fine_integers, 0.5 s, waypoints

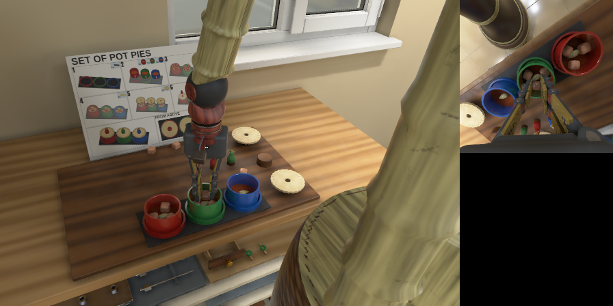R 482 150 72, 0 0 -100, 41 91 0, 19. Base. Camera -113 337 651, 74 -31 -59, -34 -94 6
48221,14984,7207,6572,30676,-26,1940,0,0,0

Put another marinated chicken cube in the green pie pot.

48248,14990,7201,6570,30670,-25,3489,22,16,0
